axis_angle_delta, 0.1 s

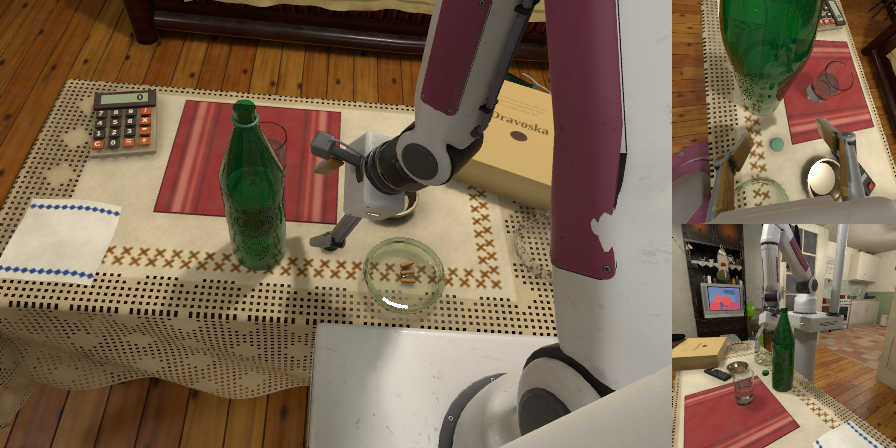R 394 201 129, 29 43 -86, 95 1 32, 106. Camera -49 209 743, 55 -4 -83, 3 -100 7

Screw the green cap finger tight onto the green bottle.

position: 0.5 -0.9 -0.6; rotation: -0.90 -0.13 0.41 12.1
